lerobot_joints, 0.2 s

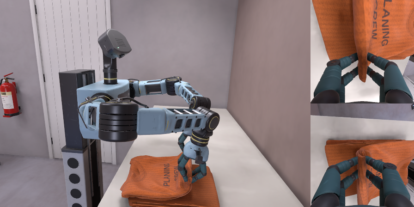R joints 113 58 -117 107 -72 88 45, 421 -259 125, -19 0 -98, -98 0 19, 5, tips 17 -12 128, 19 9 129, -19 10 129, -19 -10 129. L joints 99 1 -100 74 -68 87 -109, 422 -69 125, -19 0 -98, -98 0 19, 5, tips 20 11 128, 19 -10 128, -19 -9 128, -19 12 129. Torso joints 646. Base. Camera 372 -886 544, -12 96 -24, 99 12 1
{"right_j1.pos": 113.4, "right_j2.pos": 57.6, "right_j3.pos": -116.6, "right_j4.pos": 107.1, "right_j5.pos": -72.3, "right_j6.pos": 87.9, "right_j7.pos": 45.0, "right_grip.pos": 4, "right_thumb_x.pos": 17.2, "right_thumb_y.pos": -11.8, "right_thumb_z.pos": 128.2, "right_index_x.pos": 18.6, "right_index_y.pos": 9.4, "right_index_z.pos": 129.0, "right_middle_x.pos": -18.6, "right_middle_y.pos": 10.3, "right_middle_z.pos": 129.1, "right_ring_x.pos": -18.6, "right_ring_y.pos": -10.2, "right_ring_z.pos": 128.9, "left_j1.pos": 99.3, "left_j2.pos": 0.6, "left_j3.pos": -99.9, "left_j4.pos": 74.3, "left_j5.pos": -68.2, "left_j6.pos": 86.8, "left_j7.pos": -108.8, "left_grip.pos": 5, "left_thumb_x.pos": 19.6, "left_thumb_y.pos": 11.1, "left_thumb_z.pos": 127.7, "left_index_x.pos": 18.6, "left_index_y.pos": -10.4, "left_index_z.pos": 128.5, "left_middle_x.pos": -18.6, "left_middle_y.pos": -9.0, "left_middle_z.pos": 127.9, "left_ring_x.pos": -18.6, "left_ring_y.pos": 11.7, "left_ring_z.pos": 129.2, "t1.pos": 646.0, "forward.pos": 0.0, "left.pos": 0.0, "turn_left.pos": 0.0}

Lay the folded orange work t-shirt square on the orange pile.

{"right_j1.pos": 110.7, "right_j2.pos": 54.4, "right_j3.pos": -116.7, "right_j4.pos": 101.6, "right_j5.pos": -71.4, "right_j6.pos": 87.3, "right_j7.pos": 42.8, "right_grip.pos": 0, "right_thumb_x.pos": 18.4, "right_thumb_y.pos": 10.8, "right_thumb_z.pos": 115.8, "right_index_x.pos": 18.6, "right_index_y.pos": -25.7, "right_index_z.pos": 102.8, "right_middle_x.pos": -18.6, "right_middle_y.pos": -25.4, "right_middle_z.pos": 103.0, "right_ring_x.pos": -18.6, "right_ring_y.pos": 24.9, "right_ring_z.pos": 103.9, "left_j1.pos": 96.9, "left_j2.pos": -1.1, "left_j3.pos": -100.4, "left_j4.pos": 68.5, "left_j5.pos": -68.2, "left_j6.pos": 87.4, "left_j7.pos": -113.3, "left_grip.pos": 0, "left_thumb_x.pos": 18.8, "left_thumb_y.pos": -10.0, "left_thumb_z.pos": 115.7, "left_index_x.pos": 18.6, "left_index_y.pos": 23.9, "left_index_z.pos": 104.1, "left_middle_x.pos": -18.6, "left_middle_y.pos": 23.7, "left_middle_z.pos": 104.2, "left_ring_x.pos": -18.6, "left_ring_y.pos": -23.8, "left_ring_z.pos": 104.3, "t1.pos": 646.0, "forward.pos": 0.0, "left.pos": 0.1, "turn_left.pos": 0.0}
